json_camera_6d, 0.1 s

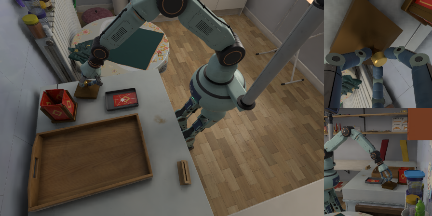R -402 -134 875, -57 48 67, -82 -23 -53, 25, tips 0 -20 146, 18 10 146, -19 11 146. Base. Camera 775, 7 -53 -85
{"arm": {"position": [-0.402, -0.134, 0.875], "rotation": [0.100, 0.847, -0.523, -0.816, -0.231, -0.529], "gripper": 0.025, "thumb": [0.000, -0.020, 0.146], "index": [0.018, 0.010, 0.146], "middle": [-0.019, 0.011, 0.146]}, "base": [0.000, 0.000, 0.000]}

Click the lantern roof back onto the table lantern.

{"arm": {"position": [-0.402, -0.134, 0.876], "rotation": [0.100, 0.847, -0.523, -0.815, -0.232, -0.531], "gripper": 0.017, "thumb": [0.000, -0.015, 0.146], "index": [0.014, 0.009, 0.146], "middle": [-0.015, 0.009, 0.146]}, "base": [0.000, 0.000, 0.000]}
